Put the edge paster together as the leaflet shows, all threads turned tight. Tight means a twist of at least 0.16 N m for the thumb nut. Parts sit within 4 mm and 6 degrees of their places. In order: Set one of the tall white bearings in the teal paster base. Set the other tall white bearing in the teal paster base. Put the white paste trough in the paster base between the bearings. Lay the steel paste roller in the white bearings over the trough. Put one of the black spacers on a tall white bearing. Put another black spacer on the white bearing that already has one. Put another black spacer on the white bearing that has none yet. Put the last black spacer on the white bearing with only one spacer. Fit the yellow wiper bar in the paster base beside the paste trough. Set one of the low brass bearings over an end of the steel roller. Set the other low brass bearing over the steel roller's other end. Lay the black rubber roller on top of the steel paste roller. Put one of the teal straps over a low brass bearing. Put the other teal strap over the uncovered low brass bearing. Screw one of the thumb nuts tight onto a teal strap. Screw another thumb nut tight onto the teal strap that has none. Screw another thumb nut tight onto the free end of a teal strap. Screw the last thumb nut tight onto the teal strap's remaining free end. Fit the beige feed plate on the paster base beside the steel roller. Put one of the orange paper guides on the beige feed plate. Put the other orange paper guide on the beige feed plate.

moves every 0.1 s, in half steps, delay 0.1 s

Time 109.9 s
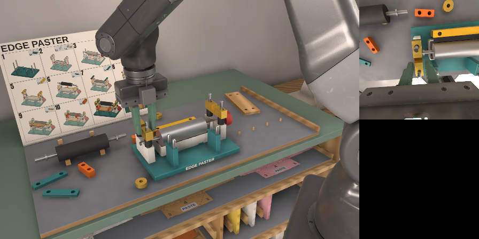C529 R475599417500600500589500546025e521472374

R480428502500522500506
R461442509500540500500
R447470512500554500518
R439496513500564500500
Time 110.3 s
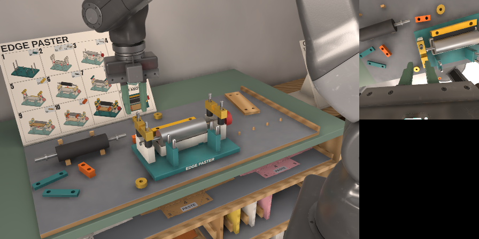C529 R469586418500600500597500526025e525469371

R437510514500566500529
R436522514500568500500
R436528514500568500500
R437532514500566502500
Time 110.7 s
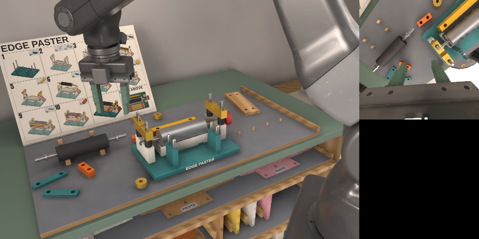C529 R455589421501600500597499476054e516476374

R439534513500566502500
R437538514500568502500
R438542516500566502500
R446540514500558502500
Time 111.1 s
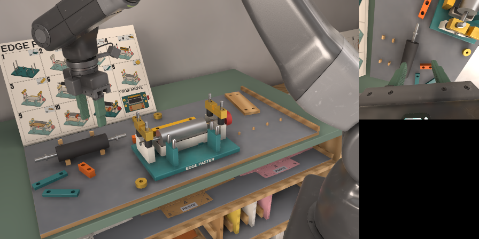C529 R441597424500600500574500433054e504485378

R457534509500548500500
R470526504500534500500
R482518504500522502500
R492508502
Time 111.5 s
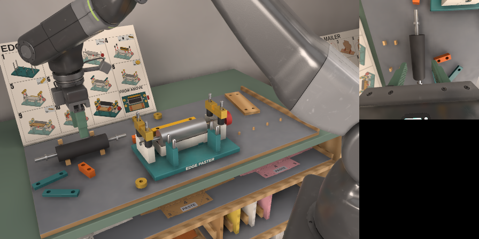C529 R432604426501600500549499413054e496495381

hold
R502498500500500500500
hold
R502500500
R502514498
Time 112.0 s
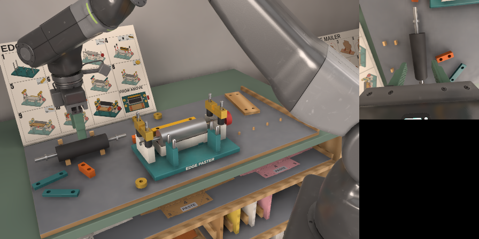C529 R432605427500600500547500412054e495496381

R503530497
R502550500
R502560500
R502550500
